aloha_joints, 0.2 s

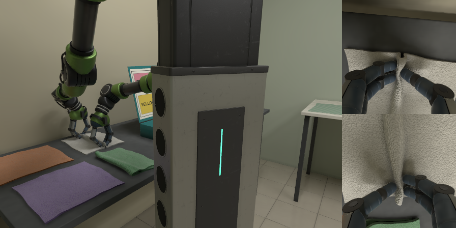R joints -40 32 44 41 -71 90, 472 193 17, 1 -2 -100, 46 -89 2, 9, tips 0 -12 142, 12 14 145, -12 14 145. L joints 13 29 48 40 -70 93, 641 281 16, -1 2 -100, 46 -89 -2, 6, tips 0 11 142, 12 -12 144, -12 -12 144. Torso joints 704. Base. Camera -583 299 399, 89 -38 -23, -40 -92 0
[0.220, 0.511, 0.830, 0.700, -1.226, 1.624, 0.04, 0.000, 0.011, 0.142, 0.012, -0.012, 0.144, -0.012, -0.012, 0.144, -0.699, 0.550, 0.761, 0.710, -1.232, 1.573, 0.07, 0.000, -0.012, 0.142, 0.012, 0.014, 0.145, -0.012, 0.014, 0.145, 0.704, 0.000, 0.000, 0.000]

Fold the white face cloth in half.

[0.220, 0.514, 0.822, 0.701, -1.223, 1.622, 0.19, 0.000, 0.022, 0.146, 0.012, -0.021, 0.147, -0.012, -0.021, 0.147, -0.698, 0.553, 0.752, 0.712, -1.229, 1.569, 0.19, 0.000, -0.022, 0.145, 0.012, 0.021, 0.147, -0.012, 0.020, 0.147, 0.704, 0.000, 0.000, 0.000]
